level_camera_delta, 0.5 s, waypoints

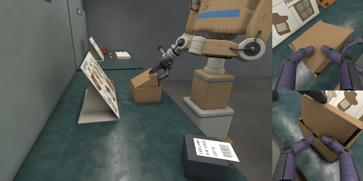R 148 306 943, -47 53 -71, -83 0 55, 15, tips 0 -16 146, 0 15 147. L 98 247 873, -60 71 36, 51 0 86, 14, tips 0 15 146, 0 -15 147. Base. Camera 422, 1 39 92, 100 -2 0

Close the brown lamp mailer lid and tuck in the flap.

R512499502500500500501t500500500i500500500 L506509501501500504502i500500500 B500501499
